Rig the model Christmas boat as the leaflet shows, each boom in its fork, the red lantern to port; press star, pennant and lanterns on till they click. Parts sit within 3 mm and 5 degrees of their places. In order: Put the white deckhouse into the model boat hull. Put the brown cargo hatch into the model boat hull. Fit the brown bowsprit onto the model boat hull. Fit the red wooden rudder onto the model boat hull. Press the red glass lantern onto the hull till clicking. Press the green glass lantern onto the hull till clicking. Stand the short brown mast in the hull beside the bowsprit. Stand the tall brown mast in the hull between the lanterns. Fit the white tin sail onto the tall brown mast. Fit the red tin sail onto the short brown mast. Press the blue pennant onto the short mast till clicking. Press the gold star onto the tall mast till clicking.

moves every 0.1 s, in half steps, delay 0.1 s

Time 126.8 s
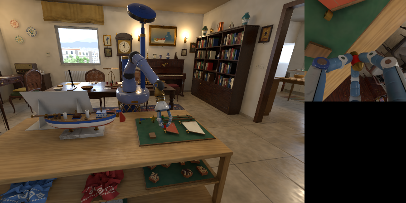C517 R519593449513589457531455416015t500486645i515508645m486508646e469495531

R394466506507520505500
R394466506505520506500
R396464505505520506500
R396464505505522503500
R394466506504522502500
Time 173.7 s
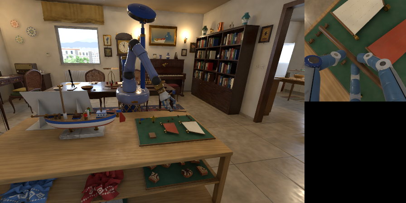C517 R539589507548585478420532449020t500471647i511506648m488507648e466471552

R406450474470486520500
R406452474472490520500
R406452474472490520500
R405452472474492522500
R405452469474494522500
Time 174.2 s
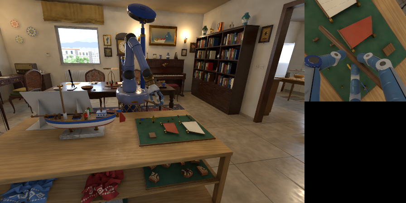C517 R514575499537584460423503436020t500471647i511506648m488507648e458460568

R410452465474494522500
R410452460474494522500
R412452453477496522500
R415454450478498521500
R419456445478500521500
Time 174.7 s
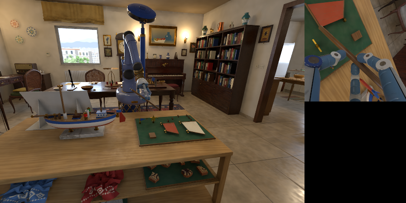C517 R490562488524578442429474435020t500471647i511506648m488507648e453456579

R416458442481500521500
R418458443481500521500
R416458445481500521500
R414458449484500521500
R412458453485502523500
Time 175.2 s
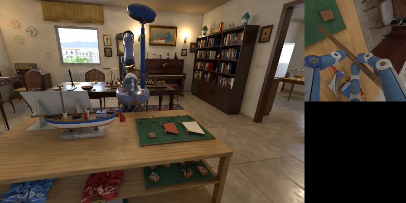C517 R468550472510570429437450441020t500471647i511506648m488507648e451456580

R408458457485502523500
R409458461485502523500
R406458464485502523500
R408458469488502523500
R404458475489502524500
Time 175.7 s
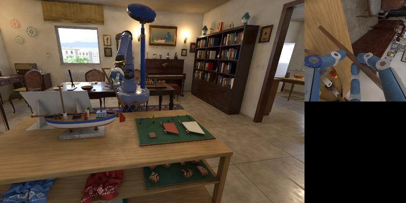C517 R445539462497562421447432449020t500471647i511506648m488507648e449456579

R401458480489502524500
R400464491490502526500
R400474507493502529500
R409498531501502530500
R417520544507500528500
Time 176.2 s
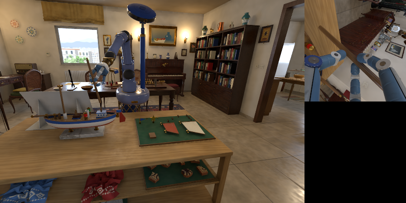C517 R416529459481552417467417456020t500472647i511506648m488507648e444456580

R432540537509498524500
R445554522510498518500
R466554509507500512500
R485542507
R497522505
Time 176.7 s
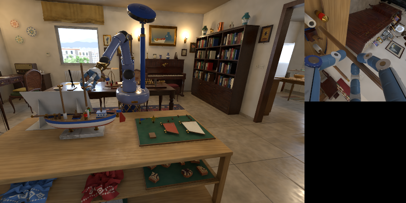C517 R402540466473553420482415450020t500472647i511506648m488507648e442457576

hold
R500500500
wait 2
R500502500503500500500
R502506499
R502510499503500500500
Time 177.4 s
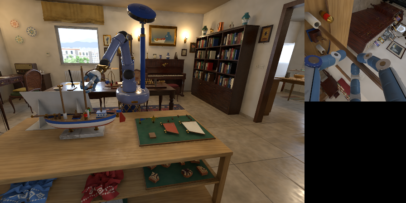C517 R402543466473554421482416449020t500472647i511506648m488507648e442458574

R503510500
R503510500
R500512500
R500512500
R500510500
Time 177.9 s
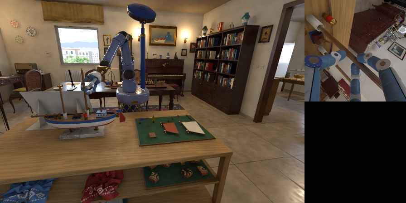C517 R402546466472555421482416448020t500472647i511506648m488507648e442458572

R500510500
R500512500
R500512500
R500512500
R498512501
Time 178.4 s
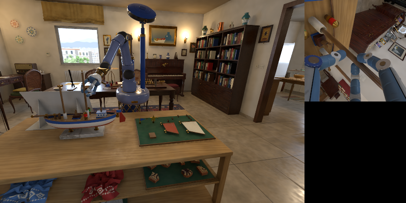C517 R402549466472555421482416448020t500472647i511506648m488507648e442459570

R498510501
R500510500
R500512500
R500512500
R500510500
